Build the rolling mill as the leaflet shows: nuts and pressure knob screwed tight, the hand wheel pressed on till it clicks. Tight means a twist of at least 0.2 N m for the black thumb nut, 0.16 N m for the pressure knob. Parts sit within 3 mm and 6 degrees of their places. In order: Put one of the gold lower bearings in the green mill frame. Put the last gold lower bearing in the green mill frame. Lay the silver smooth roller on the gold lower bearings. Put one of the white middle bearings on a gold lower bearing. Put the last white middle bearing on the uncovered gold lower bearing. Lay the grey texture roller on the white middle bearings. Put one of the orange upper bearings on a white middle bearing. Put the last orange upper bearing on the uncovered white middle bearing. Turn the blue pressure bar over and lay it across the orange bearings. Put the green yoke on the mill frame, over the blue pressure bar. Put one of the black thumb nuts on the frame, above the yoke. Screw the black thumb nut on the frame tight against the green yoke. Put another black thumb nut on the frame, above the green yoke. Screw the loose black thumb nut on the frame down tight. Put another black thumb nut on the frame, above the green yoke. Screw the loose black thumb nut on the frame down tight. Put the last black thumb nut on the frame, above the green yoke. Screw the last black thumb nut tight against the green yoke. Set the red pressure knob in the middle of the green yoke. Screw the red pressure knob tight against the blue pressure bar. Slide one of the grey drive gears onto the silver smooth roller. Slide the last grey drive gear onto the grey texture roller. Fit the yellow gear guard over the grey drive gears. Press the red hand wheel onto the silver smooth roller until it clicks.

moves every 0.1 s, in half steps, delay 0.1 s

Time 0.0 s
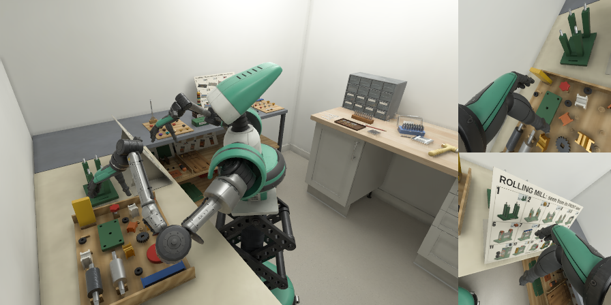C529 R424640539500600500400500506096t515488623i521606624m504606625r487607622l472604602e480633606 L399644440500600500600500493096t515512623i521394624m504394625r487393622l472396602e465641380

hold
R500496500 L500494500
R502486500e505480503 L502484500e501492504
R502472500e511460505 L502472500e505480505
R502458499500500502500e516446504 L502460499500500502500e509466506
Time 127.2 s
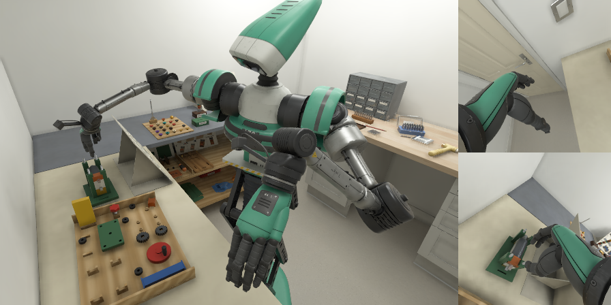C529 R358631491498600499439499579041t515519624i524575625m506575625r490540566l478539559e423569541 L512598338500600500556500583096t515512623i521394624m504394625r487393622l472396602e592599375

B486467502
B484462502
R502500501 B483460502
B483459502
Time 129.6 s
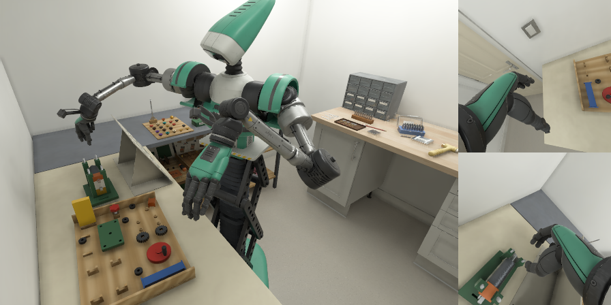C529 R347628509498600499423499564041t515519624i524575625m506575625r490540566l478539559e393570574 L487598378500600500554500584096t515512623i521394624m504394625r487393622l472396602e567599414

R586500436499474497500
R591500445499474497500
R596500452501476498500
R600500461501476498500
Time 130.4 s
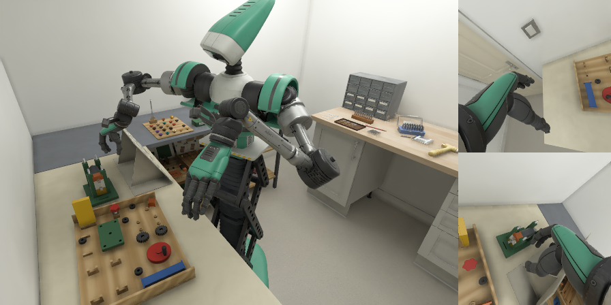C529 R386628488500600499405500532041t515519624i524575625m506575625r490540566l478539559e388577562 L487598378500600500554500584096t515512623i521394624m504394625r487393622l472396602e567599414

R586524472501474498500
R574546477501474498500
R561562481499476497500
R549580487501476498500
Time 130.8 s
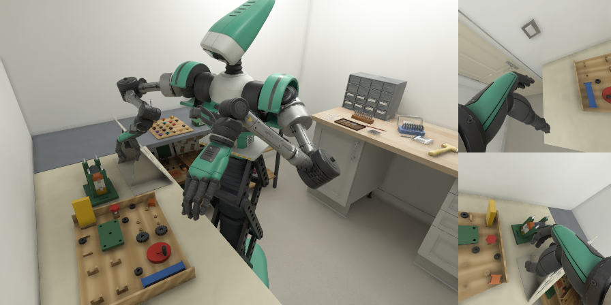C529 R405633482500600500401500514041t515519624i524575625m506575625r490540566l478539559e386582552 L487598378500600500554500584096t515512623i521394624m504394625r487393622l472396602e567599414

R540594491501474498500e505532482
R535600493501474498500e505530485
R532602494498476499500
R535602493498476499500
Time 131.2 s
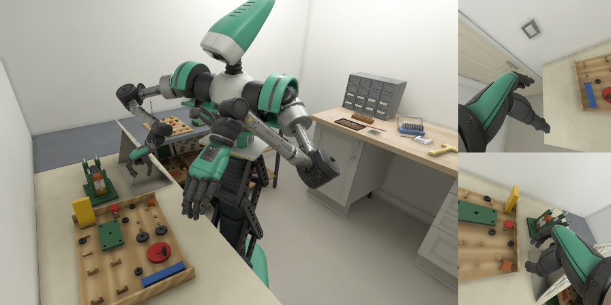C529 R414652480501600501400501496041t515519624i524575625m506575625r490540566l478539559e387589547 L487598378500600500554500584096t515512623i521394624m504394625r487393622l472396602e567599414

R532596494500476500500
R520560497500484500500
R507522499
hold
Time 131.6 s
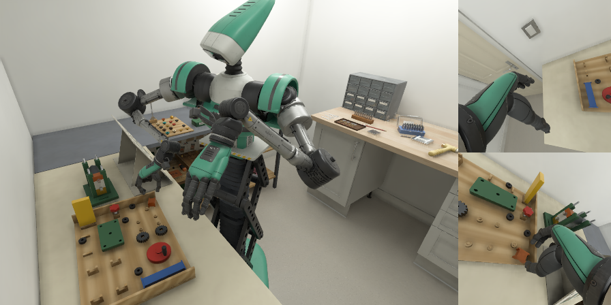C529 R420670478502600501402502480041t515519624i524575625m506575625r490540566l478539559e389597544 L487598378500600500554500584096t515512623i521394624m504394625r487393622l472396602e567599414

hold
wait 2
R498500499
R497500501
hold
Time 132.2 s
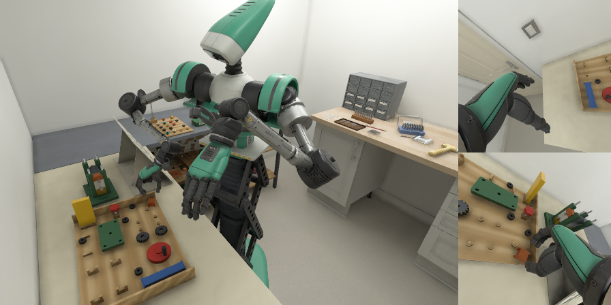C529 R420670478502600501402502480041t515519624i524575625m506575625r490540566l478539559e389597544 L487598378500600500554500584096t515512623i521394624m504394625r487393622l472396602e567599414

hold
hold
R501516498
R501534498
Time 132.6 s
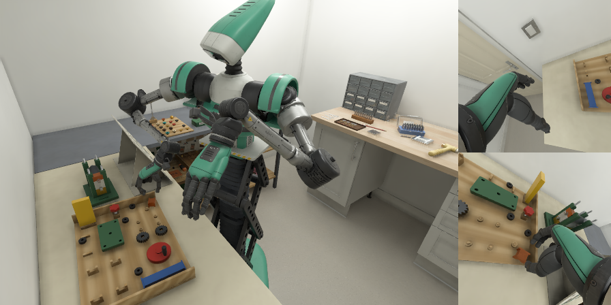C529 R420671479502600500402502480041t515519624i524575625m506575625r490540566l478539559e389597544 L487598378500600500554500584096t515512623i521394624m504394625r487393622l472396602e567599414

R501544498
R500546500e506514488
R500540500
R500530500
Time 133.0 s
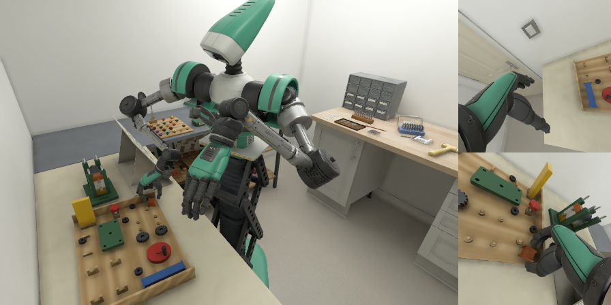C529 R420680478502600501402502480041t515519624i524575625m506575625r490540566l478539559e391600542 L487598378500600500554500584096t515512623i521394624m504394625r487393622l472396602e567599414

hold
R499504502
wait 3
Rt500503500i500497500m500497500
Rt500505500i500495500m500495500
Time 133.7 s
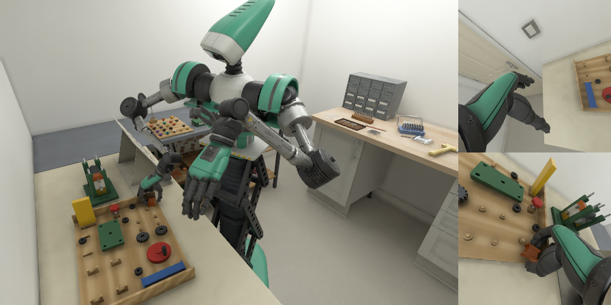C529 R420683478502600501402502480041t515519624i524575625m507574625r490540566l478539559e391602542 L487598378500600500554500584096t515512623i521394624m504394625r487393622l472396602e567599414

Ri500495500m500495500
Rt500504500i500495500m500495500
Rt500504500i500495500m500495500
Ri500494500m500495500
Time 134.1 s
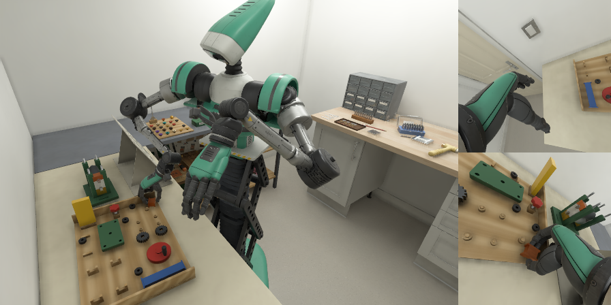C529 R420683478502600501402502480029t515524624i524569626m507568625r490540566l478539559e391602542 L487598378500600500554500584096t515512623i521394624m504394625r487393622l472396602e567599414

Rt500504500i500494500m500494500
Rt500507499i499496499m499497499
Rt502521494i498491497m499492496r500501498l501500498
Rt503533487i498486494m499486493r500500497
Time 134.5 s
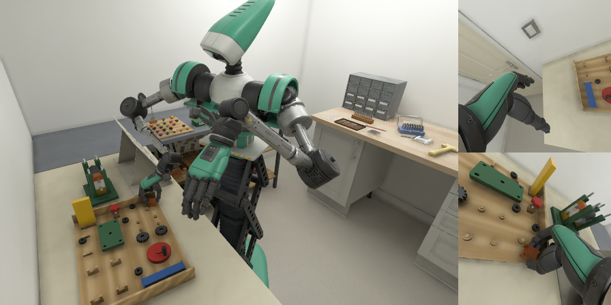C529 R420683478502600501402502480025t515525625i524565626m506565626r490540566l478539559e391602542 L487598378500600500554500584096t515512623i521394624m504394625r487393622l472396602e567599414

Rt504534486i498484494m499485493r500500497l501500497
Rt504534486i498482494m499483493r500500497
Rr500500497l501500498
R500492500r500500497l501501498
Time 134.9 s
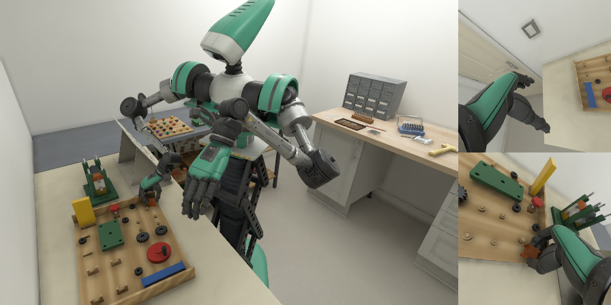C529 R420683478502600501402502480023t515528624i524565625m506565625r490540562l479539556e391602542 L487598378500600500554500584096t515512623i521394624m504394625r487393622l472396602e567599414

R500480500r500500497l500500498
R500456500
R500440500m499482492r500501497l500500498
R501454498
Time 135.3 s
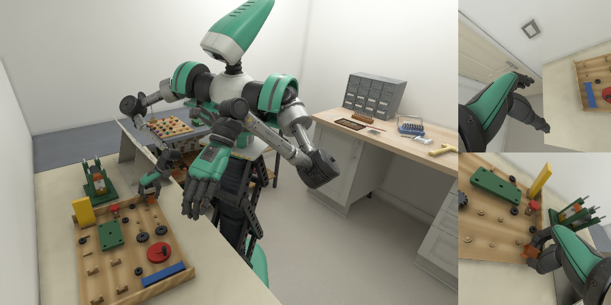C529 R420677478502600500402502480023t515528624i525565625m506565625r490540559l479540554e391600543 L487598378500600500554500584096t515512623i521394624m504394625r487393622l472396602e567599414

hold
R500496500r500501499l500501499
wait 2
Ri497481493r499501499l500501499
R500492500500502500500
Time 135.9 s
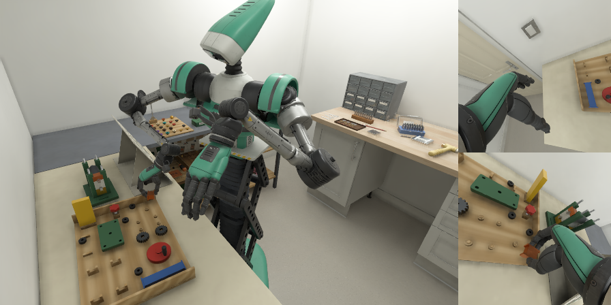C529 R420673478502600501402502480023t515528624i525565625m506565625r490542557l478541552e390598544 L487598378500600500554500584096t515512623i521394624m504394625r487393622l472396602e567599414

R497454501500512500500
R492410503500522500500e490472497
R489388504500528500500e487466495
R488386505500528500500e490468493
